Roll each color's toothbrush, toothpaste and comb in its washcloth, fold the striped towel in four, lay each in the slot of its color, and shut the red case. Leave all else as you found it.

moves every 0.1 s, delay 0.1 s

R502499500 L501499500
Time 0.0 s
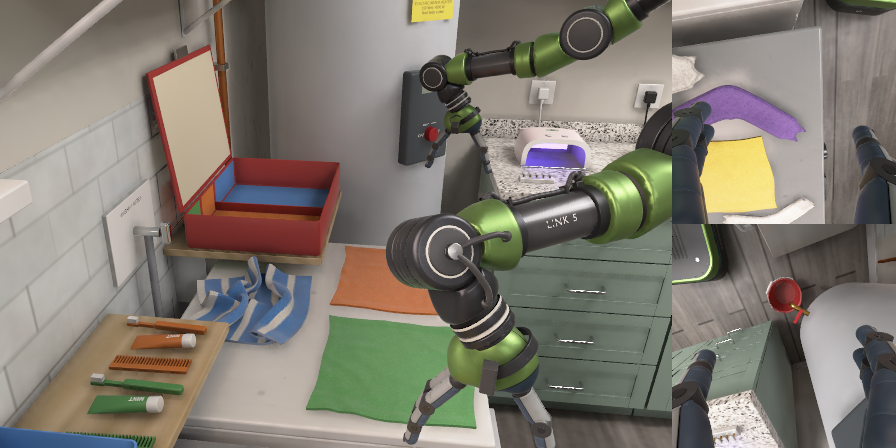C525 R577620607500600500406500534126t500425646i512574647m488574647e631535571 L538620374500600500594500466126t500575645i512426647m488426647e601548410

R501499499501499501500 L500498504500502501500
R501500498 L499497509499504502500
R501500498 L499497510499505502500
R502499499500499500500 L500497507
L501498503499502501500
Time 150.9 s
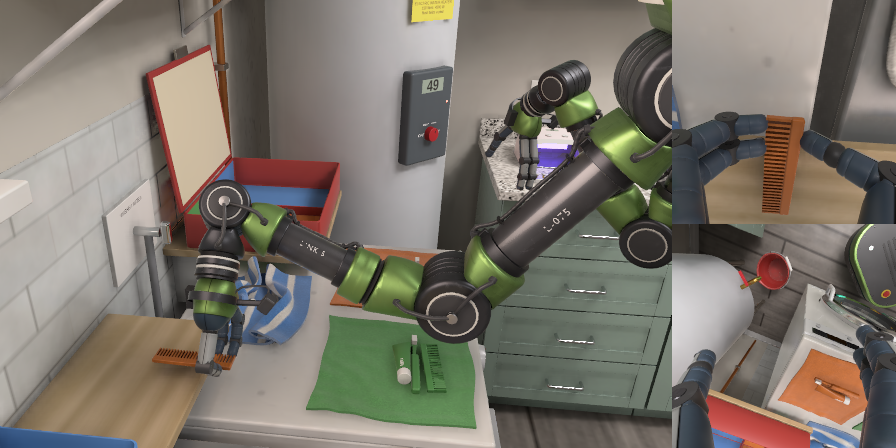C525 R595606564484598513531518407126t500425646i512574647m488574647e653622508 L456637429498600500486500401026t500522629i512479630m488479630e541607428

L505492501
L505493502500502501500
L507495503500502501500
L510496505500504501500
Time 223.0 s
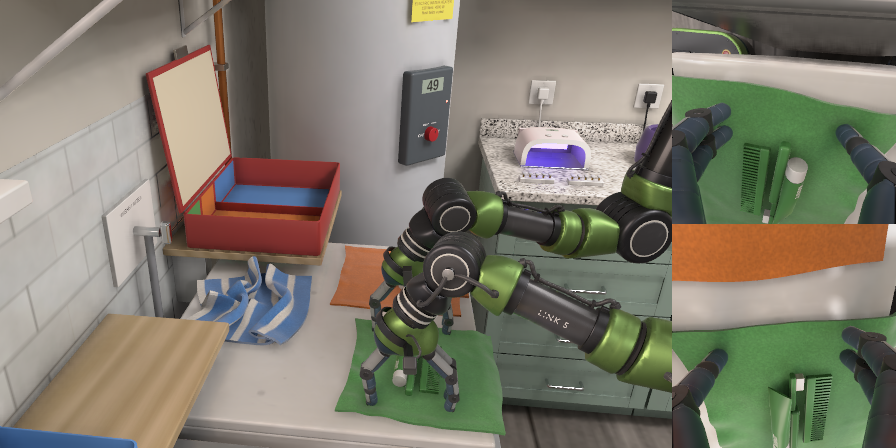C525 R532649472511599498598489487106t500437645i512561647m488561647e627605484 L526649424512599498402512514098t500558646i512443647m488444646e614605387

R495502501 L495502501t500501500
Rt500499500
hold
Lt500501500
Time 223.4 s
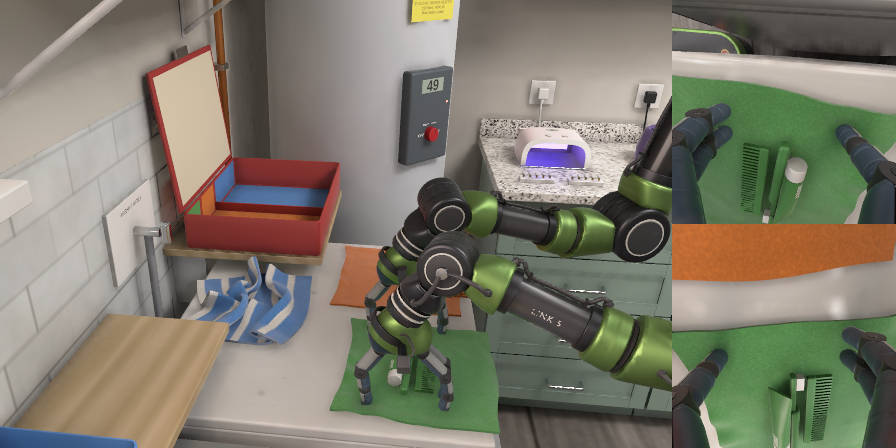C525 R531649473511599498598489487106t500438645i512561647m488561647e626605484 L525649425512599498402512514097t500558646i512443647m488444646e613605388

Rt500499500
hold
R500499500t500500501 L501499500
R500494500t500500501 L501494500500500500500
R500490499500500500500t500501500 L501489499501500501500t500499500
R500487499 L502486499501500502500
R501486498501500501500t500500499i500499500m500498500 L504486499501500503500t500498500i500502500m500502500
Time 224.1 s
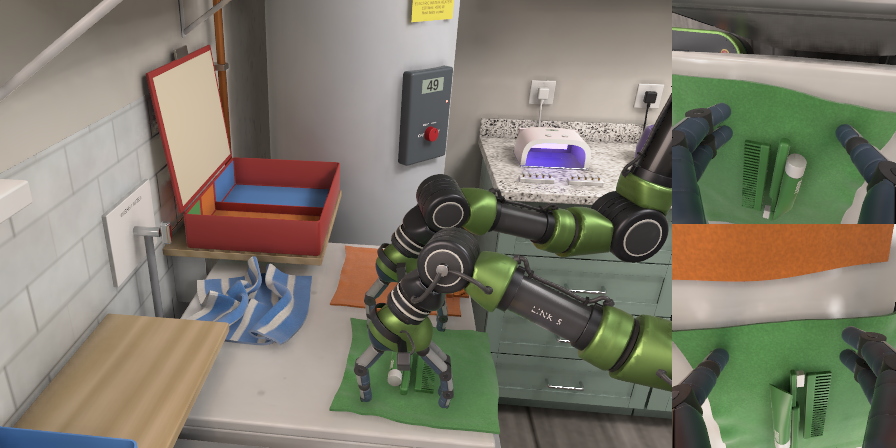C525 R530646473511599498598489487105t500439646i512561647m488561647e626605484 L525646425511599499402511514097t500558646i512443647m488444646e613605388

R501487498501500502500t500504501i500495501m500495501 L505489499500500503500t500495501i500505501m500505501
R499489497t500502500i500499500m500498500 L505493500500500504500t500498500i500502500m500502500
R497492497500500502500t500500499m500501500 L507496499501500505500t500495500i500504500m500504500
R493493495500500502500t500499499i500501499 L511499499501500506500t500500499i500500499m500501500
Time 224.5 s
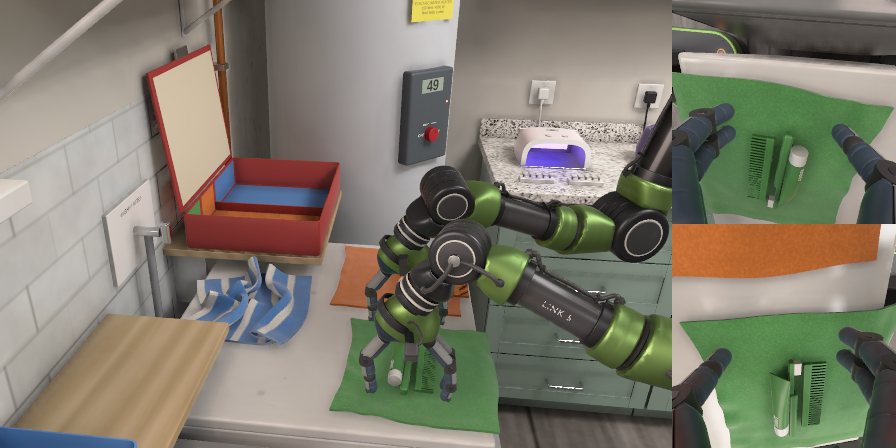C525 R530642472509600499599491487101t500441646i512559647m488558647e625605484 L526643424506600499401506514090t500554646i512447647m488447647e616606387

R490494493500500503500t500499500m500501500 L515500499501500508500t500495500i500504500m500504500
R486494490501500503500 L519500499501499509500t500499500i500501500m500501500
R483495488501500503500 L523500498502499511500t500495500i500504500m500504500
R481495486500500503500t500501500i500499500 L526500498502500512500t500499500i500501500m500501500
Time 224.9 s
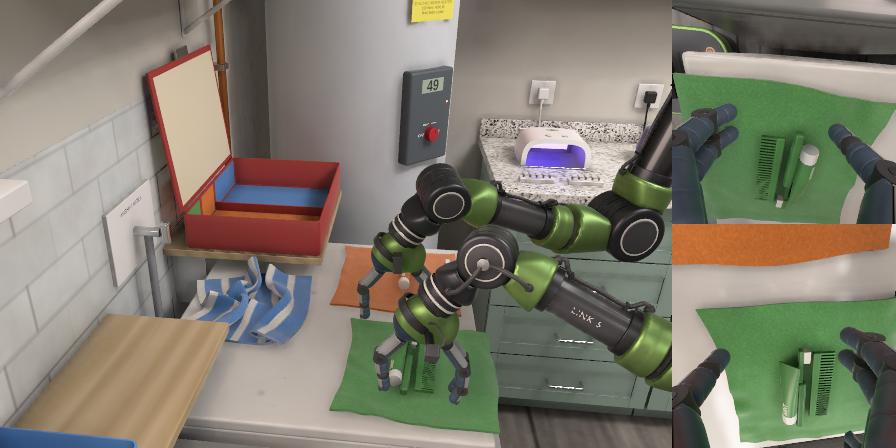C525 R525640469506600500599494487103t500439646i512559646m488559647e622604482 L532643424496600501401495513084t500551646i512449647m488450647e626607382

R479496485500500504500 L528501498502500513500t500494500i500504500m500504500
R478496484500500504500 L529501498502500513500t500498500
R478496484501500504500 L530501498502500513500t500496500i500504500m500503500
R479496484500500504500m500499500 L530501498502500512500t500491500i500508500m500507500
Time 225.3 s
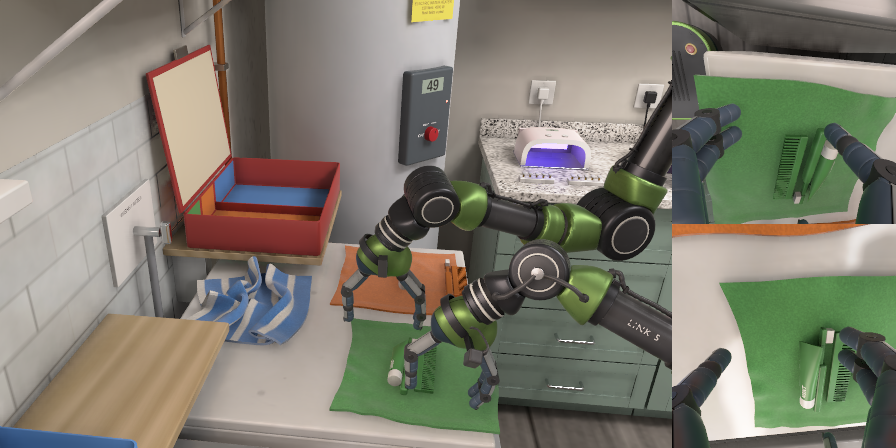C525 R517639463502600500599498487101t500441646i512559646m488559647e616602480 L541643423480598503403480513077t500547646i512453647m488453647e641608374

R480497485 L528501498501500512500t500498500i500502500m500502500
R482498486500500503500 L526501499501500511500t500494500i500505500m500505500
R484498487 L523501499501500510500t500502500i500501500m500501500
R488499489501500503500 L520502499501500508500t500501500m500501500
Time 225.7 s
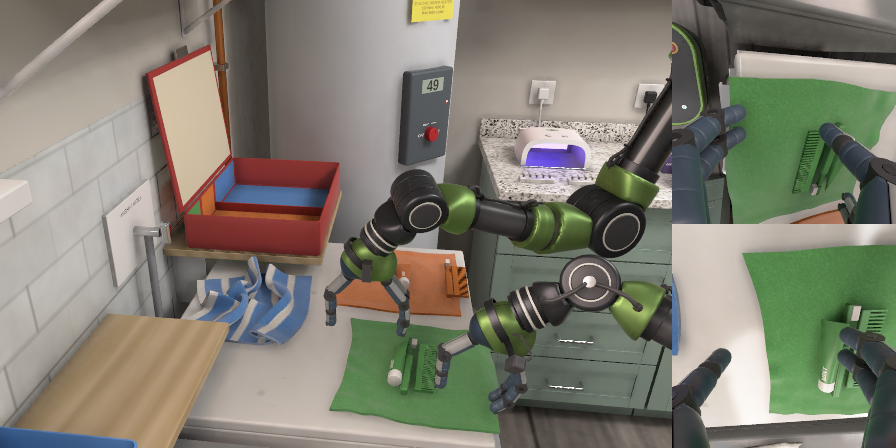C525 R510639458499600500599501487101t500441646i512559646m488559647e610599477 L550643423467594504407466512066t500541646i512458647m488458647e652605364

R490500490 L517503499501500507500
R492502491500500502500 L516504499501500506500t500500499i500501500m500501500
R492503492 L515506500501500506500t500499500
R493505492500500502500 L515507500501500506500t500497500i500502500m500502500
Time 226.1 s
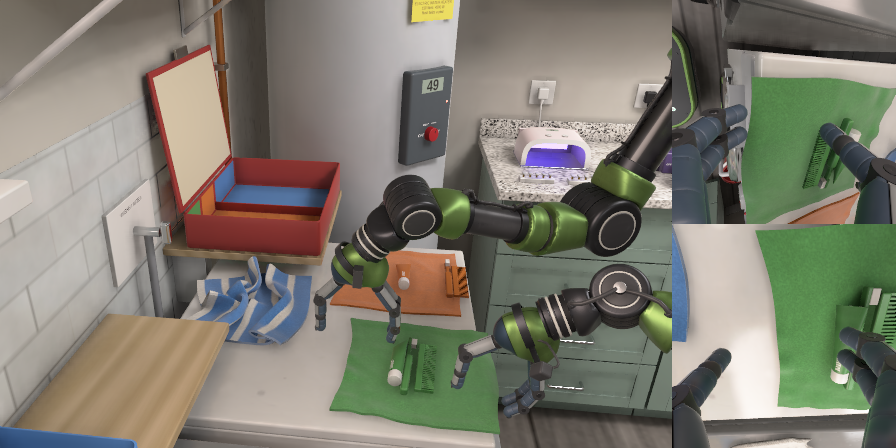C525 R506639455497600501599503487101t500441646i512559646m488559647e608598476 L555645422459591505410459512067t500542645i512458647m488458647e656603357

R494506493 L514509500501500506500t500499500i500501500
R495508493 L513510499501500505500t500498500i500502500
R495509493500500501500 L512511499501500505500t500501500i500501500
R495510493 L512512499500500505500t500500501m500501500
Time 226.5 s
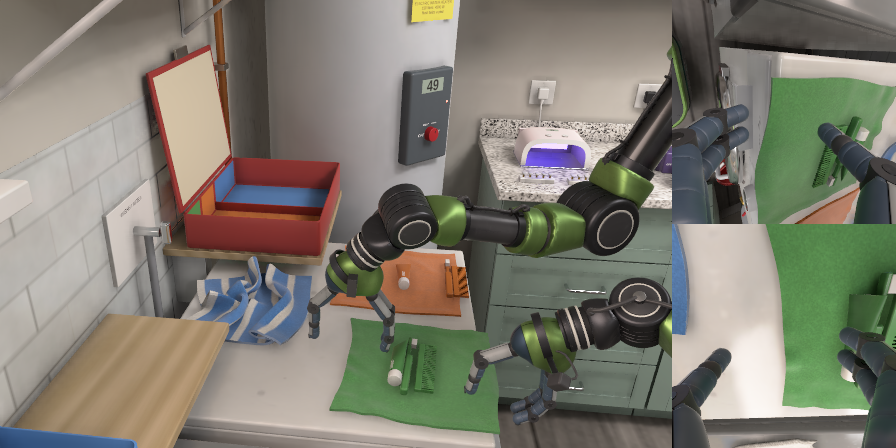C525 R504642452496600501599505487101t500441646i512559646m488559647e606597474 L559648422453588506413453511064t500541645i512460647m488459647e657601352

R496511494500500501500 L511513500500501504500t500500501
R497512495 L510514500501501504500t500499500
R498513495500500501500 L509515500501500503500
R499510496 L508512500
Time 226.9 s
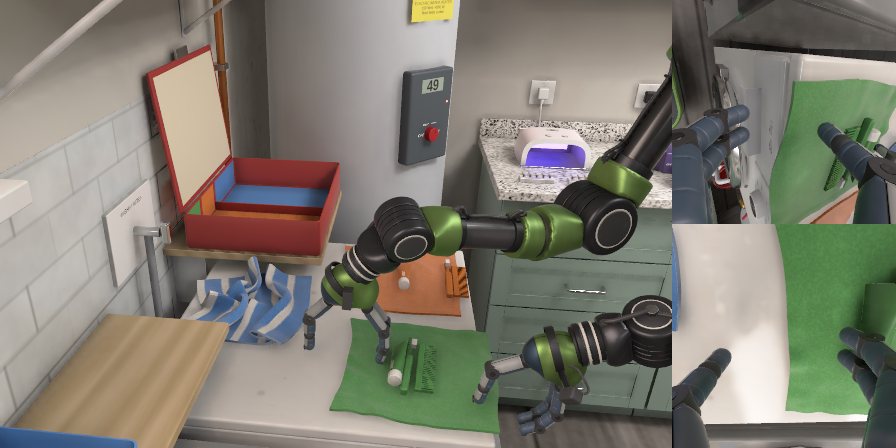C525 R502646450495600501599505487101t500441646i512559646m488559647e605596473 L562653422449586507415448511063t500540646i512460647m488460647e657600348

R500506498 L505506501500500501500
L502502501
hold
hold
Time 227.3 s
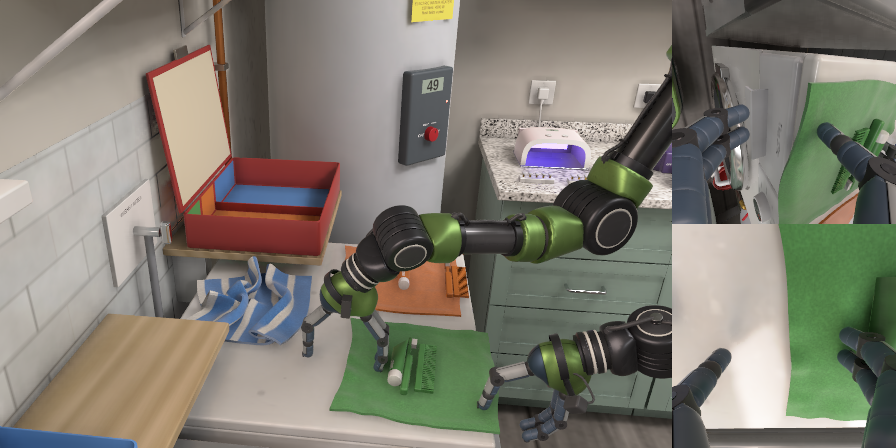C525 R502648449494600501599506487101t500441646i512559646m488559647e605596473 L563655422448585508416448511063t500540646i512460647m488460647e656600347

L501499500
R502499500 L501500500
L501501500
R504499500 L501503500
R504500500 L501503500
R506500500
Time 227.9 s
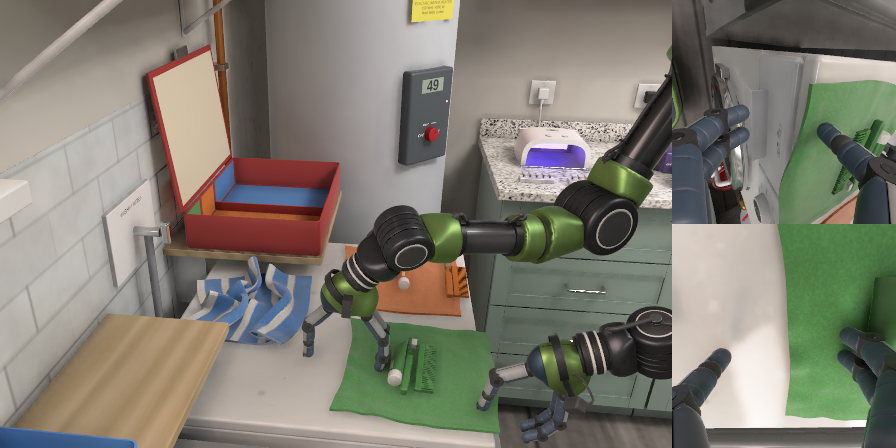C525 R503648449494600501599506487101t500441646i512559646m488559647e606596473 L563655422448585507416448511063t500540646i512460647m488460647e656600347

R507499500 L501501501
R508499500
R508499499
R508500499
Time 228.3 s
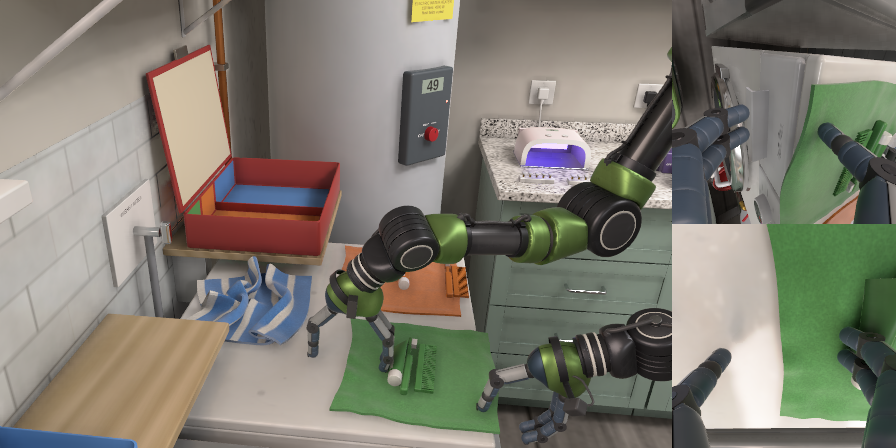C525 R505648449494600501599506487101t500441646i512559646m488558647e608597474 L563656422448585507416447511064t500541646i512460647m488460647e656600347

R508500499
R508499500
R509499500
R509499499
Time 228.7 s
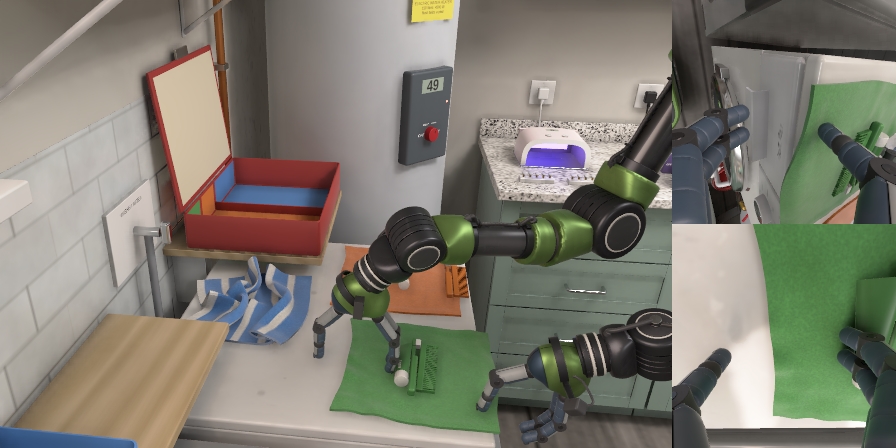C525 R507648449494600501599506487101t500441646i512558646m488558647e610598474 L563656422448585507416447511064t500541646i512460647m488460647e656600347

R509500499
R508500499
R508500500
R508499499
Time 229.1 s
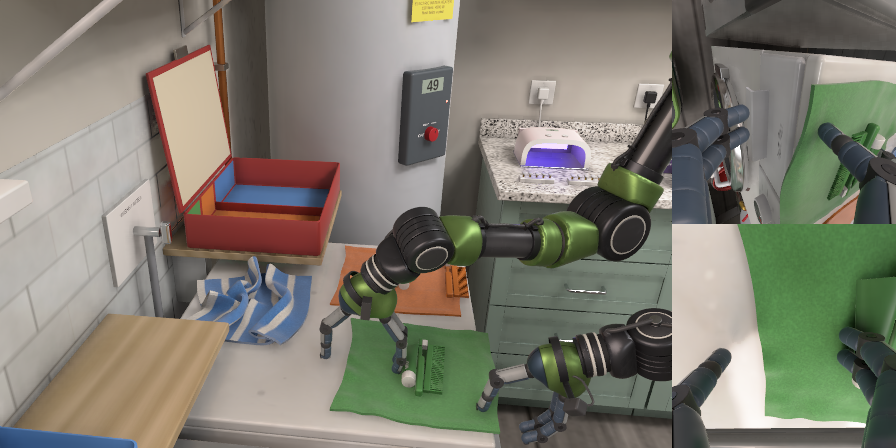C525 R510648448494600501599506487101t500441646i512558646m488558647e612599474 L563656422448585507416447511064t500541646i512460647m488460647e656600347

R508499500
R509499499
R509499500
R508500499
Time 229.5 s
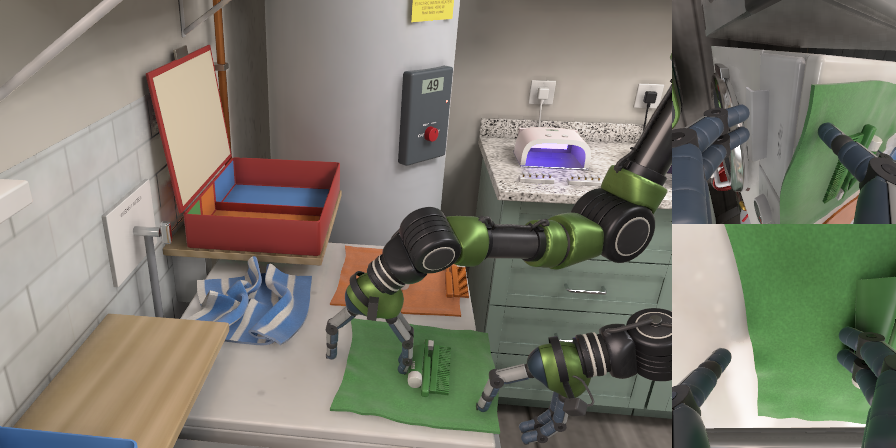C525 R513648448494600501599506487101t500441646i512558646m488558647e614600475 L563656422448585507416447511064t500541646i512460647m488460647e656600347

R506500500
R504499500
R503499500
hold
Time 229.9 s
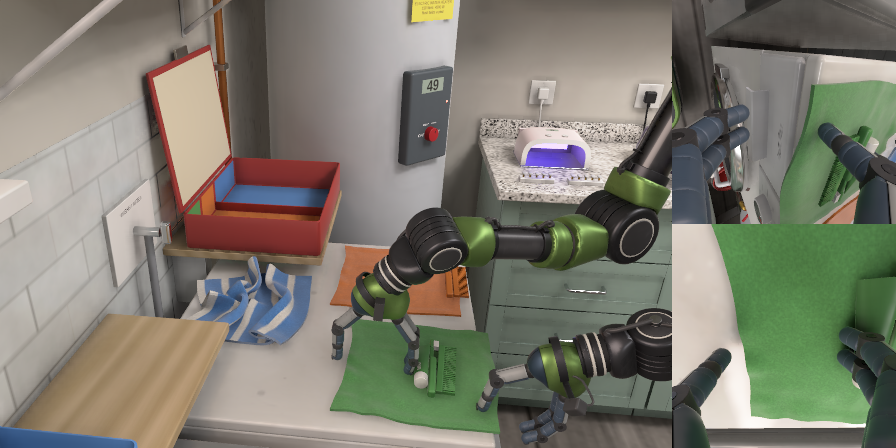C525 R514648448494600501599506487101t500441646i512558646m488558647e616601475 L563656422448585507416447511064t500541646i512460647m488460647e656600347

hold
hold
hold
R501493501t500501500i500499500m500499500
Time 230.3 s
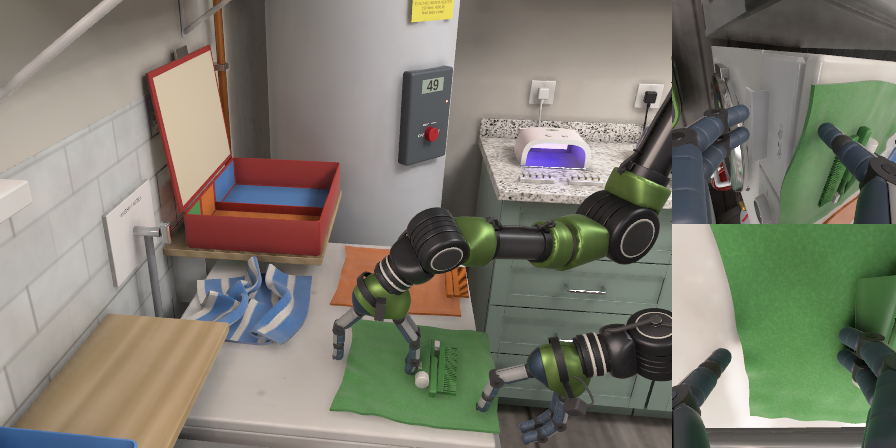C525 R515648448494600501599506487101t500441646i512558646m488558647e616601475 L563656422448585507416447511064t500541646i512460647m488460647e656600347

R501487501500500501500t500501500m500501500 Lt500498500
R501483501t500504500i500496500m500498500
R502483502500500502500t500501500i500499500
R502484502t500503500i500497500m500497500
